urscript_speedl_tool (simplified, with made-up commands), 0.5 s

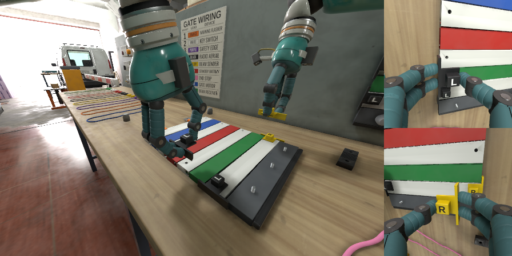R 186 92 314, -20 96 -18, 69 27 67, 24, tips 0 -21 146, 12 20 146, -12 21 146. L -15 118 214, 19 96 19, 71 -27 66, 24, tips 0 21 145, 12 -20 146, -12 -20 146. Base. Head 0 24. Camera 1057, 0 40 91, 100 0 0

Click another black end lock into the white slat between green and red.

right: speedl(in_tool([0.000, 0.000, 0.000, 0.00, 0.00, 0.00]), a=5)
right: rq_move(236)
right: set_thumb([0.000, 0.000, 0.000])
right: set_index([0.000, 0.000, 0.000])
right: set_middle([0.000, 0.000, 0.000])
left: speedl(in_tool([-0.004, -0.012, 0.036, 0.00, 0.00, 0.00]), a=5)
left: rq_move(236)
left: set_thumb([0.000, 0.000, 0.002])
left: set_index([0.000, 0.002, 0.000])
left: set_middle([0.000, 0.003, -0.001])
set_base([0.000, -0.001, -0.001])
set_head([0.00, 0.00])
